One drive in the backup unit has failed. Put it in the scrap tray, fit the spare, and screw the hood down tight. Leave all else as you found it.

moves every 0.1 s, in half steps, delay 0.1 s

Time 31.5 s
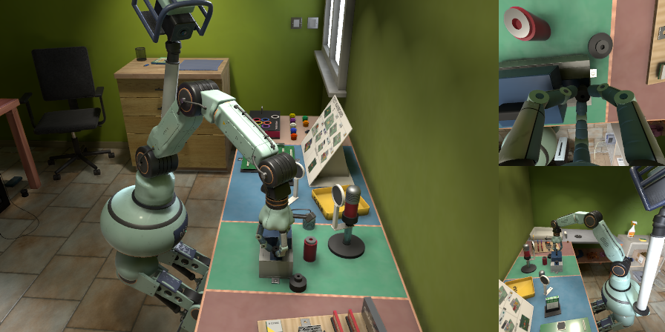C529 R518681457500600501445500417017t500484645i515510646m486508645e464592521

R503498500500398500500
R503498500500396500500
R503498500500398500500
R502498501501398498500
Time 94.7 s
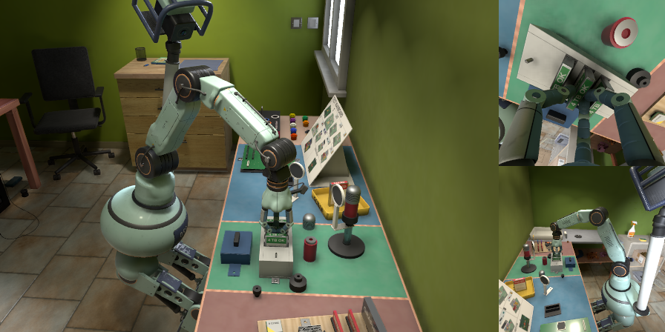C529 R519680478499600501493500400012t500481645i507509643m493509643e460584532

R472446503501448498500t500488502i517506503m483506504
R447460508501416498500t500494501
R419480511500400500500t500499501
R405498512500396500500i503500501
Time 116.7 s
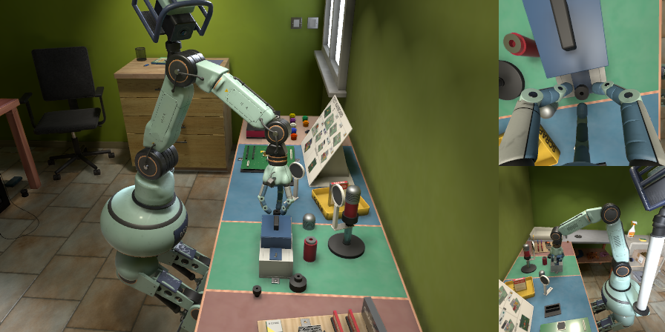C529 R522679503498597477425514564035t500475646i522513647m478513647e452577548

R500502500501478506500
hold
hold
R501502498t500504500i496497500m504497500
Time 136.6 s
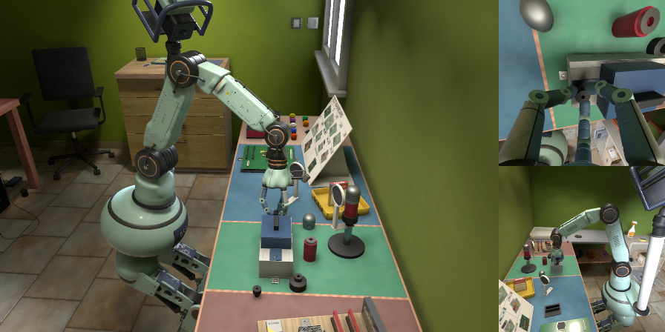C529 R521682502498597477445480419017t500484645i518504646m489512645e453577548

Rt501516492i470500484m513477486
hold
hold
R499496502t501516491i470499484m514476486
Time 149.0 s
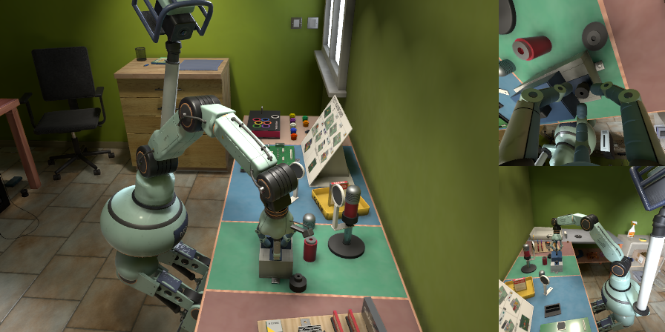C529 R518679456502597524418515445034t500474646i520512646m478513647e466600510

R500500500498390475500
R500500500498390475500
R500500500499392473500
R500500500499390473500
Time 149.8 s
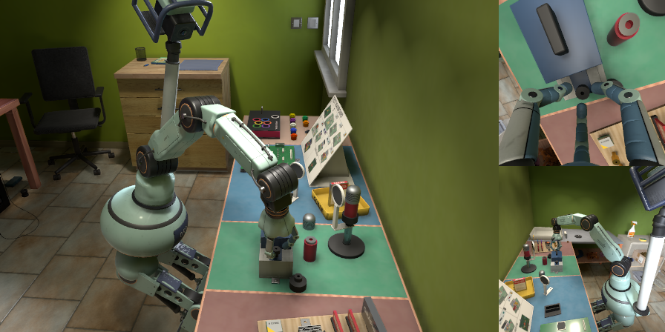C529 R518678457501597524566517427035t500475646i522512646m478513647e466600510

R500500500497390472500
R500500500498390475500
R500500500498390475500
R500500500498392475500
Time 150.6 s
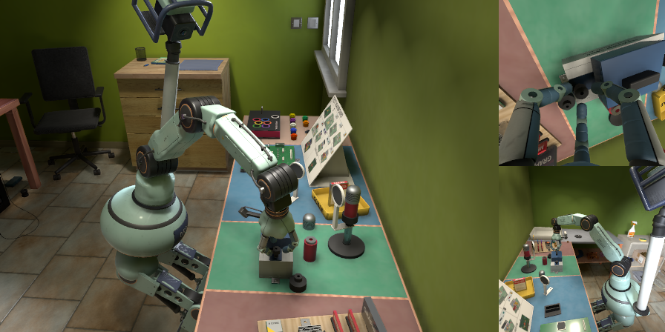C529 R518678456502597524568481571035t500475646i522512646m478513647e466600510

R500506500498392475500
R500508500499392473500
R499508502498398475500
R500504500497436485500
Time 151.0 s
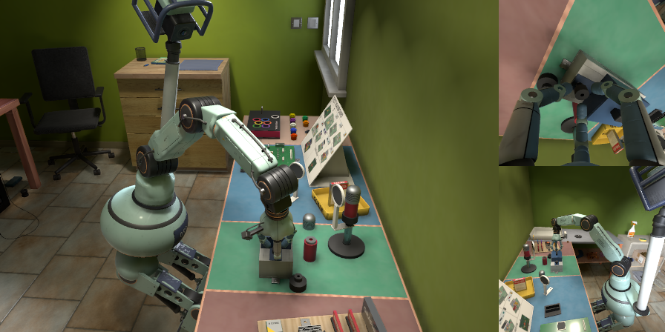C529 R518680456501597525490476597035t500475646i522512646m478513647e466601510

R502502501499478494500
hold
R500500500
hold
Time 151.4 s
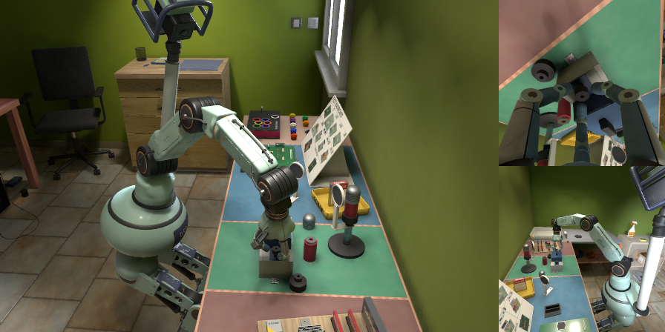C529 R518680457502597524462478590035t500475646i522512646m478513647e466601510

hold
R500502500t500504500i496498500m505498500
R500504500
R500504500500510503500t500504500i496498500m505497500
R500502500499528507500t500504500i496498500m504497500
R500500500500562516500t500504500i496498500m503498500
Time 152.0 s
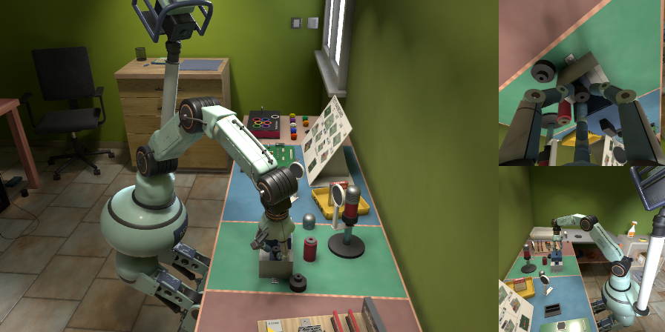C529 R518681457501597524465478591026t500479646i518510646m482511647e466601510

R500500500502592523500t500502499i497498498m504497498
R501502498502606525500t500505497i492496495m510494494
R500502500502608525500t500510495i487493492m515491491
R500500500501608527500i485492492m514491492
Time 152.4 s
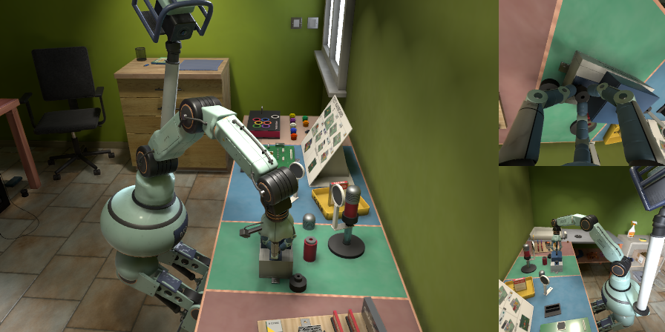C529 R518681457502597524526476594020t500482646i516509646m485510646e466601510

R498498499503610528500m512491493
R500498500504610527500
R500498500502608525500m511492494
R498500499501610527500t500509495i484495492
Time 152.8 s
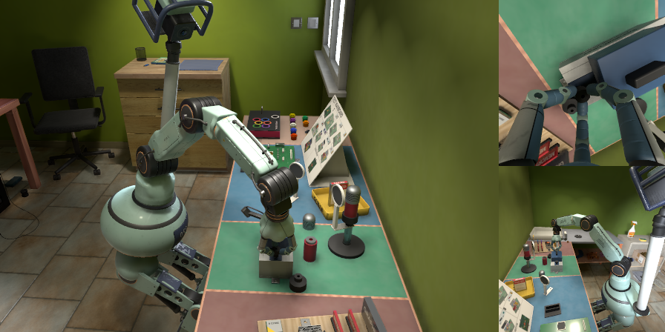C529 R518681457502597524589488543018t500482645i516507646m487509645e466601510

R499500502503610528500
R499498502503610528500t500510495m509493495
R499498502504608527500
R499500502504610527500
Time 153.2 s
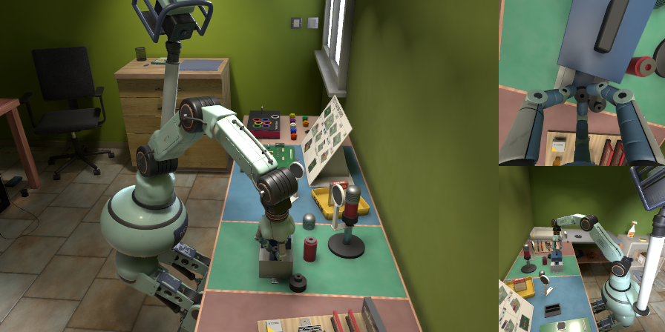C529 R518681456502597524593507464018t500482645i516507646m487508644e466600510

R500500500504610527500
R500500500503608528500
R500500500503610528500i485496492m509495496
R500500500504610527500
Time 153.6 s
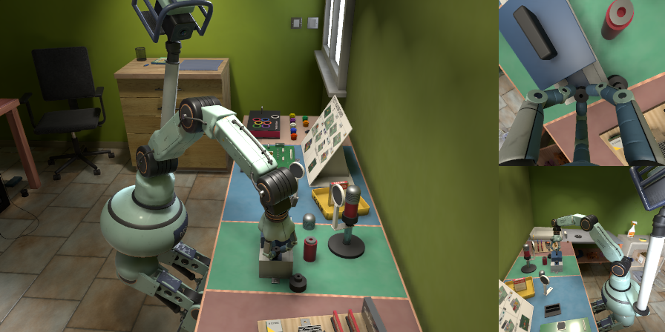C529 R518681456502597524534522409018t500481646i515506645m486507644e466601510

R500498500502608525500t500512494i486497494
R500498500504608527500
R500500500504610527500i488496495m512496495
R500500500502610525500
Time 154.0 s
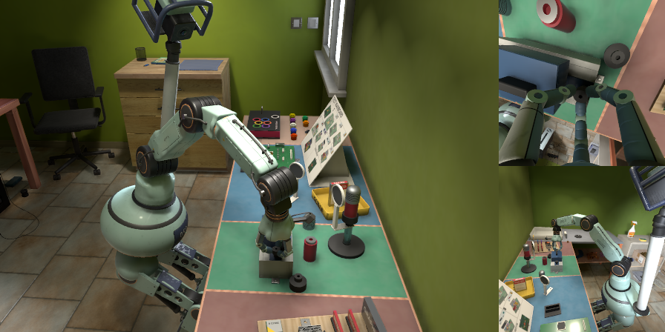C529 R518681457501597524453522415018t500482646i513507644m484507645e466601510

R500500500501612527500i490495496m514495494
R500500500504610527500
R500500500504602524500
R500500500503564515500i491493496m515494492
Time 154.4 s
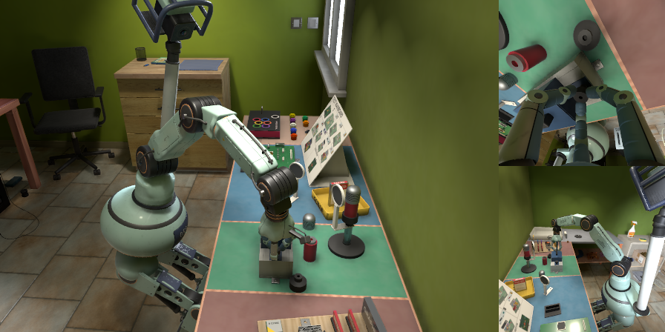C529 R518681457502597524403507478018t500483645i512508643m484508646e466600510

R500500500501522506500
Rt500508496i494494497m513495493
Rt500506497i496495499m511496495
R500500500t500505498i497496499m508497496
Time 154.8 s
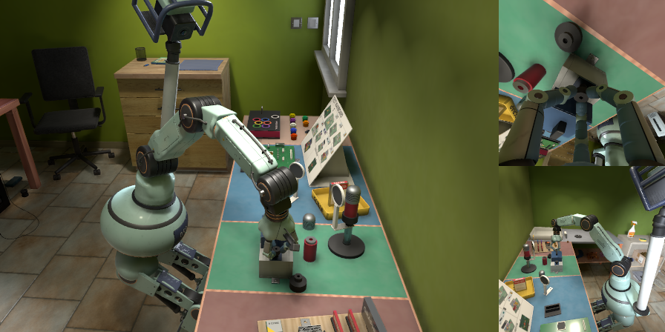C529 R518681457502597523400500506018t500483645i513509644m484508647e466600510

Rt500502499i499499500m503499499
R500498500501498498500t500499500i500501500m499500500
R500494500503486497500t500497500i502502500m497502500
R500492500501470493500t500496500i503502500m496502500
R501492498499438486500
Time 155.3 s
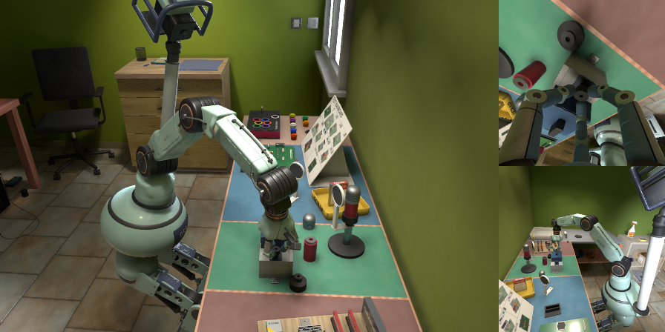C529 R518680457502597524400502499023t500480645i515510644m482510647e466600510

R501490498498406477500i502501500m497502500
R498494499499392473500t500498500i503501501
R498496499499392473500t500498501i504501502
R500498500499390473500t500498501i504501502m500501500
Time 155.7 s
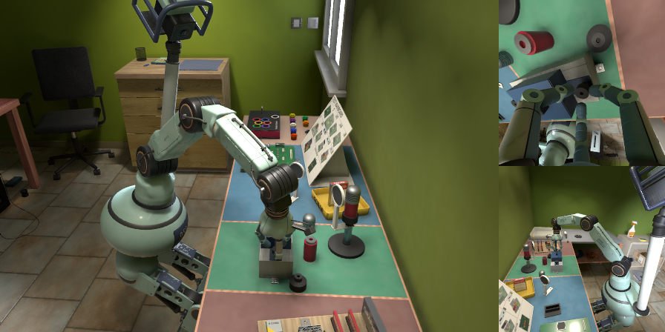C529 R518679456502597524425517437030t500477646i518511645m478512647e466600510

R500500500497392472500t500498501
R500502500497392472500i502501501
R500500500498392475500
R500500500498390475500
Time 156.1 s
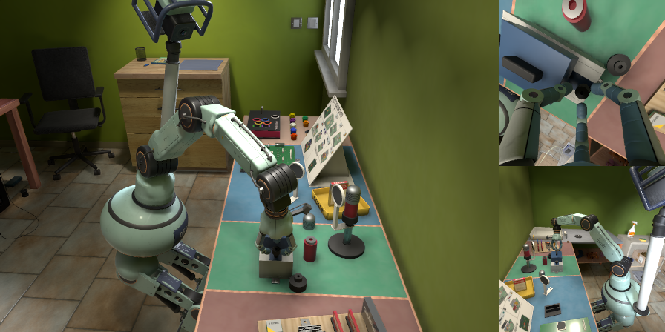C529 R518679456502597524499524403034t500475647i521512647m478512647e466600510

R500500500498390475500
R500500500499392473500
R500500500499392473500
R500500500499390473500
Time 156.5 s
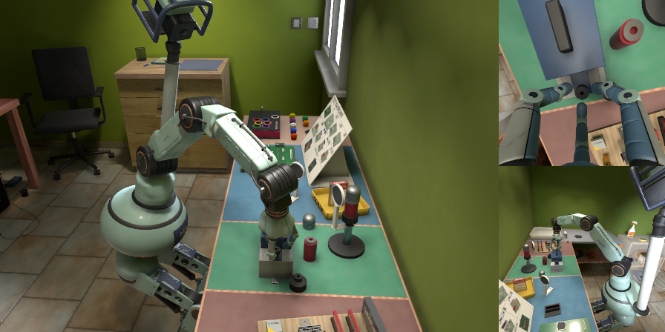C529 R518679456502597524574515434034t500475647i521513647m478512647e466600510

R500500500496392473500
R500500500496390473500
R500500500498392475500
R500500500499390473500
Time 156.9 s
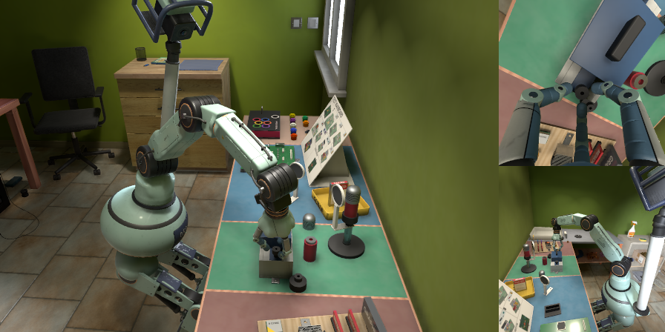C529 R518679456502597524600496509034t500475647i521513647m478512647e466600510

R500500500499390473500
R500500500499390473500
R500500500496390473500
R500504500496392473500
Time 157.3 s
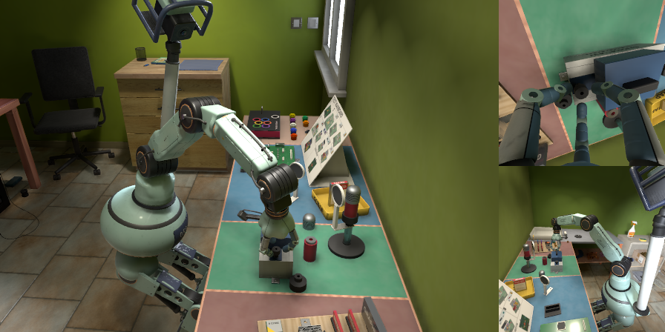C529 R518679456502597524559479578034t500475647i521513647m478512647e466600510

R499506502498392475500
R500508500499392473500
R502508501498398475500
R500506500498436483500
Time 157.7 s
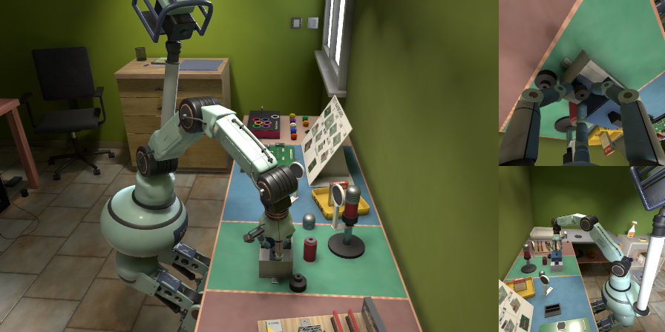C529 R518680456502597524481476595034t500475647i521513647m478512647e466600510

R500502500499476494500
R500500500
hold
R500500500500500500500
R500500500
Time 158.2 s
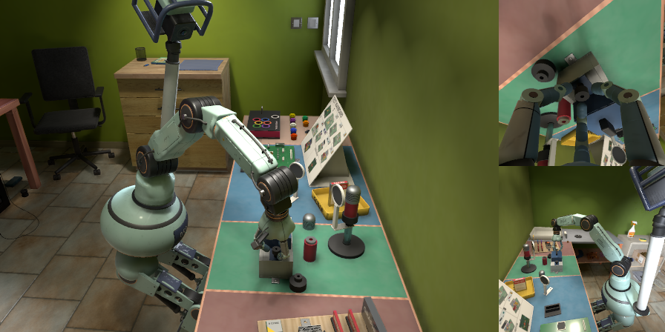C529 R518680457502597524462478590034t500475647i521513647m478512647e466601510

R500502500t500505500i495497500m505497500
R500504500
R500504500500506503500t500505500i495497500m505497500
R500502500499518504500t500501500i498499499m502499499
R500500500500544510500t500505498i494496497m507496497
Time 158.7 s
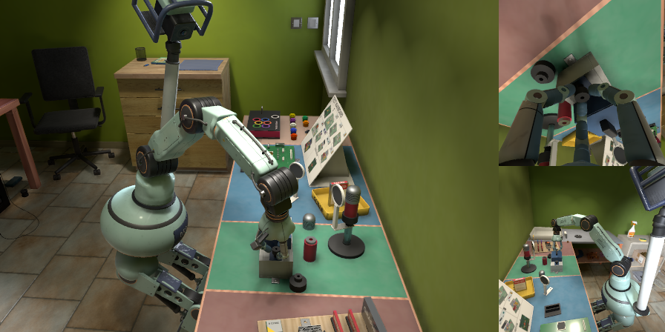C529 R518681457501597524465478591023t500480647i517510647m483510647e466601510

R500500500503578518500t500509496i489493494m512493494
R500500500504600524500t500513494i484491491m517490490
R501500498501606527500t500511495m516490491
R500500500501610527500i484493492
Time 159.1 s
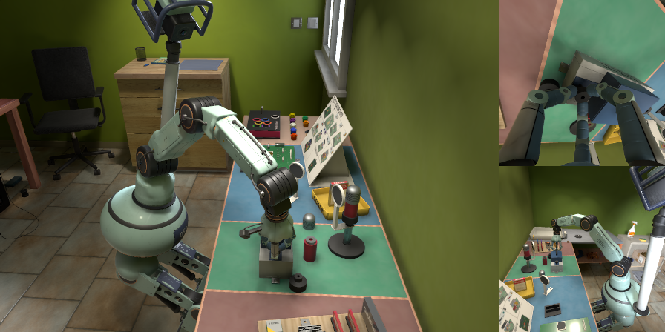C529 R518681457502597524526476594018t500484645i516507646m486510646e466601510

R500500500504610527500i483493491m513489492
R500500500504610527500i482494491
R500500500503608528500
R500500500503610528500
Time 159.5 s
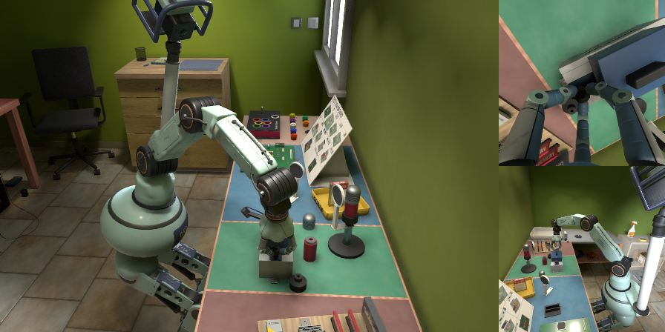C529 R518681457502597524589487543017t500483645i517505646m487510645e466601510

R500500500503610528500i481497490m511489493
R500500500501610527500
R498500499501610527500i480497490m510490495
R497500500503610528500
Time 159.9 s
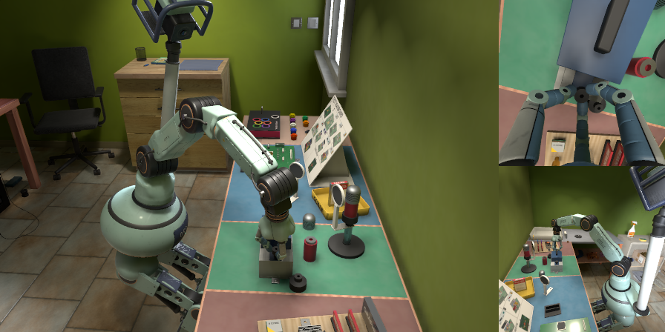C529 R518681457502597524593507464017t500482646i516506646m487508644e466601510

R498500499504610527500
R500500500504608527500
R499500502504610527500t500513493i482498491m510493495
R499500502504610527500
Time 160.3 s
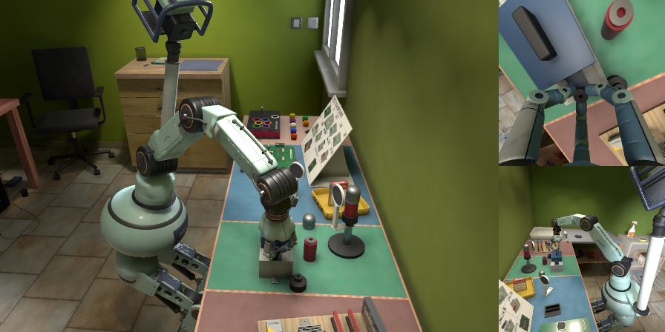C529 R518681456502597523534521409017t500481647i515506645m486507644e466600510

R497500500504610527500i484498493m512493495
R497500500504608527500
R497500500504608527500
R499500502504610527500i487497495m514494494
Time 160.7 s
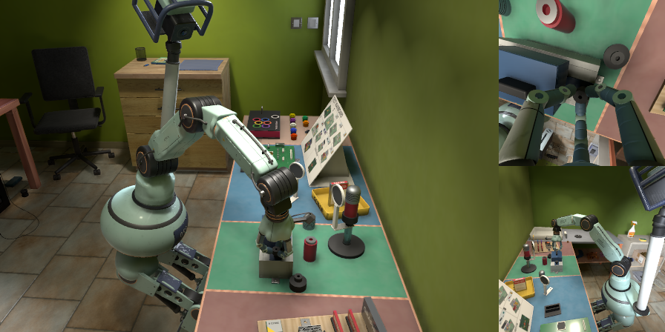C529 R518681456502597523453521415017t500482647i513507644m484507646e466600510

R499500502504610527500
R499500502504610527500t500513493m516494492
R499500502504610527500
R499500502503586521500
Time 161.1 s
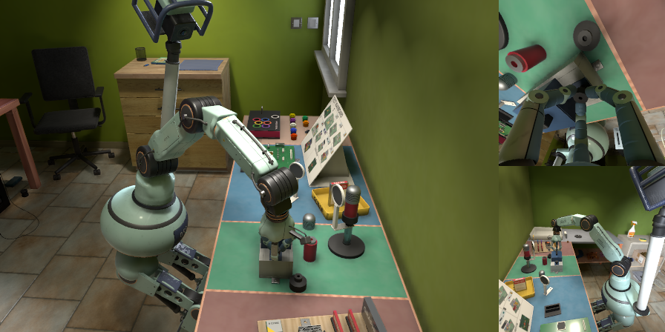C529 R518682456501597523403507477017t500483646i512507644m484508646e466601510

R499500502502542510500
hold
Ri489496496m517492491
hold
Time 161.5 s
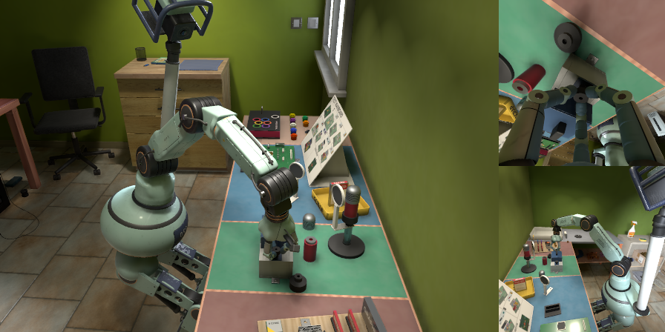C529 R518681456501597524400500507017t500483646i513507644m484508647e466601510

Rt500506497i494498498m509496496
R499498502t500499500i499500500m500499500
R499496502501492498500t500498500i502501500m498501500
R500492500499480494500t500497500i503502500m497502500
R500492500500452487500t500495500i505504501m495504500
R500490500499420479500t500495500i507505501
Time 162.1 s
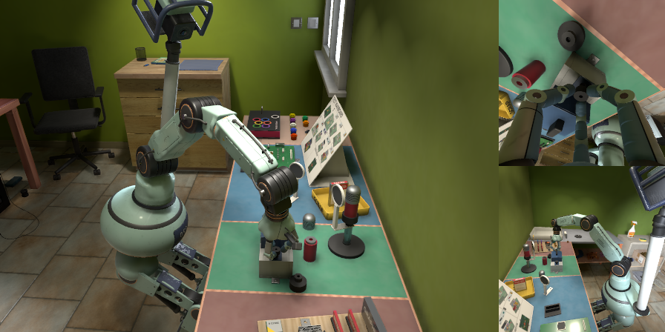C529 R518680456502597524400503495024t500479646i515509644m481509647e466600510

R501492498498398475500i505503502m497503500
R501496498498392475500
R500500500498392475500i501501501
R500500500499392473500
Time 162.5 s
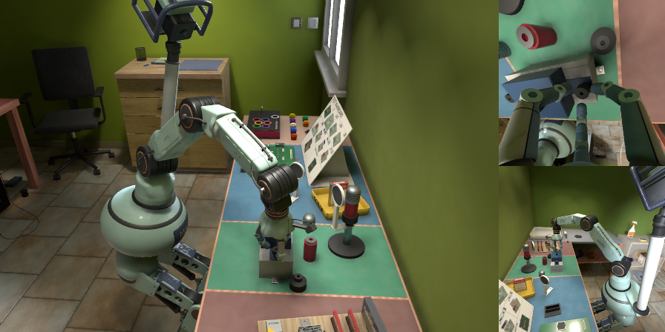C529 R518679456501597524432518429034t500475646i521512646m478513647e466600510

R500498500499390473500i501500500
R500500500499390473500
R500502500499392473500
R500500500499392473500
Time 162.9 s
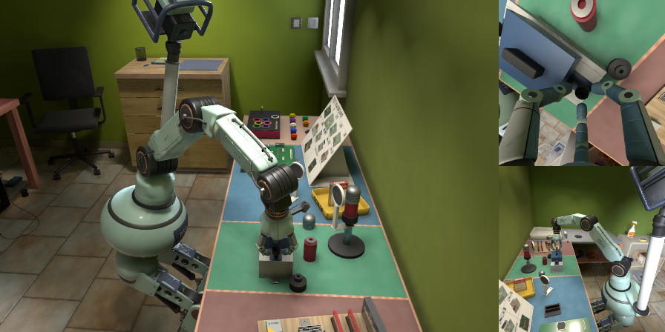C529 R518679456502597524510524403035t500475646i522512646m477513647e466600510

R500500500496392473500
R500500500496392473500
R500500500498392475500
R500500500499390473500
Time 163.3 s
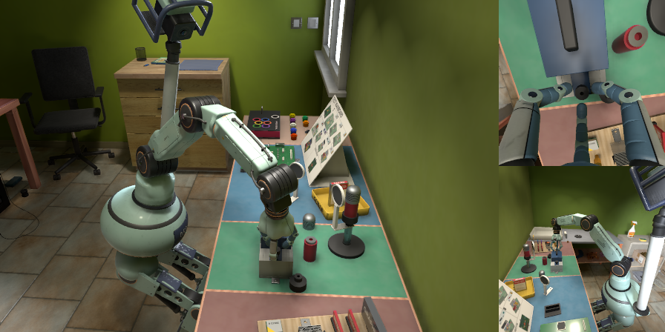C529 R518679456502597524580513442035t500475646i522512646m477513647e466600510

R500500500499390473500
R500500500499390473500
R500500500498392475500
R500500500496390473500
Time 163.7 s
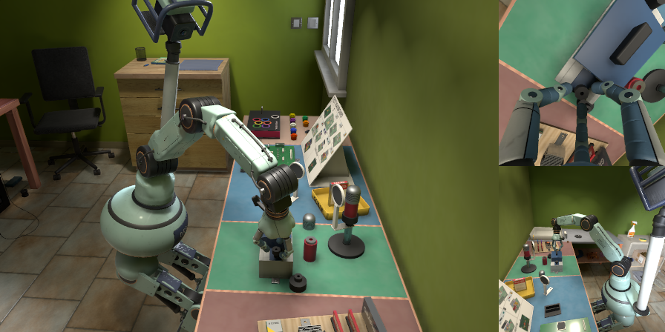C529 R518679456502597525598494519035t500475646i522512646m477513647e466601510

R500502500497390472500
R499504502499390473500
R500506500498392475500
R500508500496392473500
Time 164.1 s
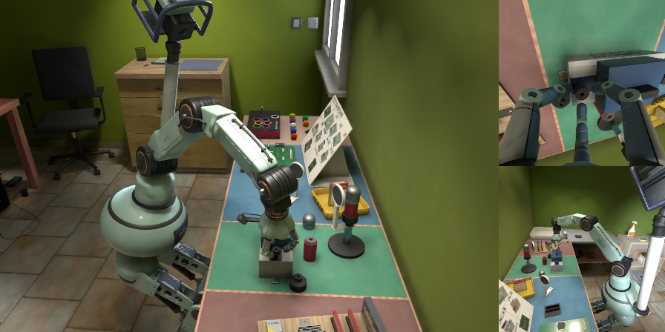C529 R518680456501597524551478583035t500475646i522512646m477513647e466600510

R499508502499414479500
R500504500499458489500
R500500500500490497500
hold
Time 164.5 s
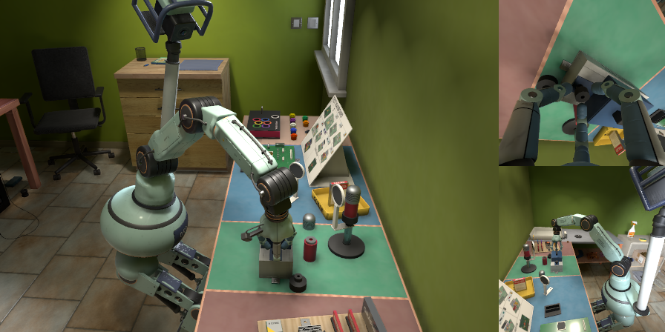C529 R518681456502597524503476597035t500475646i522512646m477513647e466601510

R500500500
R501502498t500509500i492496500m505497499
R503504500
R502504501499506502500t500504500i496498500m505497499
R502502501499518504500t500501500i497498500m504498500
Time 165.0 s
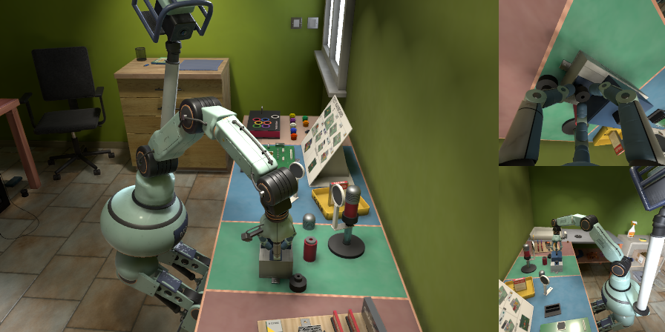C529 R518681456502597524503476597025t500481646i517510647m480511647e466601510

R502502501501544511500t500499500i500500499m504498500
R500502500502580520500i499500500m500501500
R500502500502602525500t500506498i491496496m506497497
R500500500502610525500t500512495i484492492m512492493
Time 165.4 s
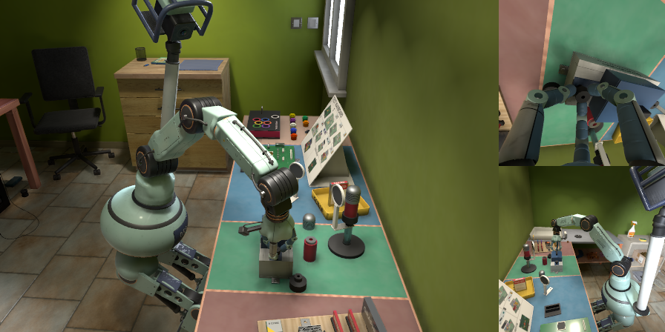C529 R518682457501597524536477590022t500481646i517509647m484509646e466601510

R500500500501612527500t500517492i478488487m519488488
R500500500503612528500t500518491i476488485m520488487
R502500501503612528500i475491485m519487487
R502500501501610527500t500516491i474494485
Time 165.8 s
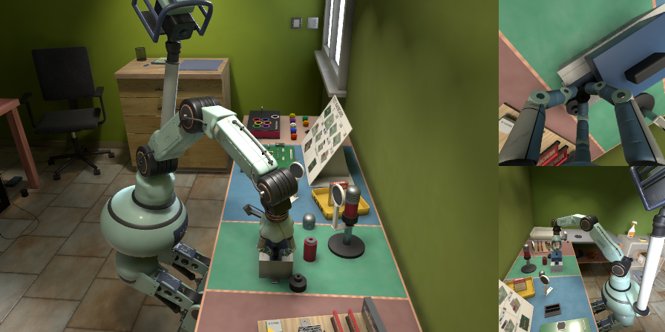C529 R518682457501597524594490533017t500484646i517504646m487510645e466601510

R502500501501612527500t500514492i476496487m513487491
R500498500501614527500t500516491i474495485m515487490
R500498500503610528500t500517490i473495485m516487489
R500498500503610528500t500518490m516488490
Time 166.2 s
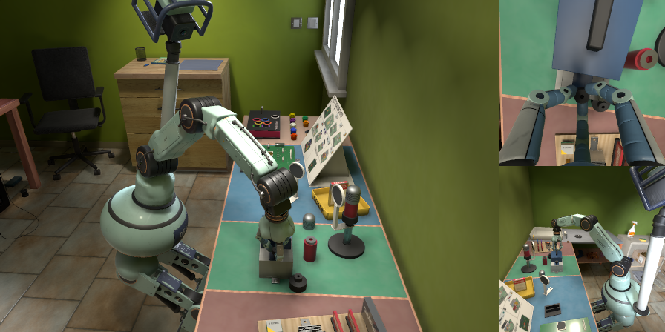C529 R518682457502597524587510452017t500483646i516504646m487508644e466600510

R500498500503612528500t500513493i480499491m510491494
R500498500503612528500i481500492m510492495
R498498499504612527500
R498498499504612527500i482500493m511491494
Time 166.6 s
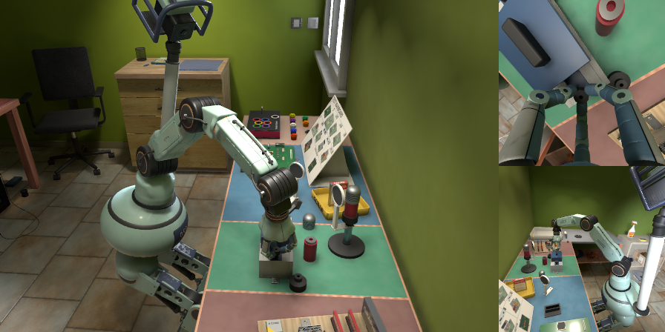C529 R518682457502597523521523405017t500483646i515505645m486508644e466600510

R498500499504612527500t500514493i481500492m513489493
R498500499504612529500t500516491i479499490m515487490
R498500499504612529500t500517490i476499489m517484488
R498500499503612528500t500518489i474501488m516482487
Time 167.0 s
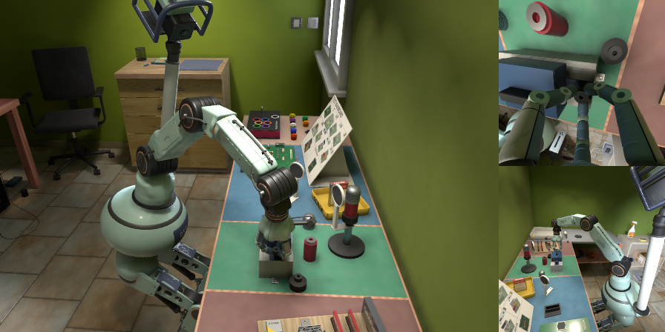C529 R518682457502597524440520422017t500483646i515502644m487511645e466601510

R498500499502588520500t500518490i474503489m515480487
R500500497502544510500i473505489m514478487
Ri472506489m513476487
Ri472507489m512474486
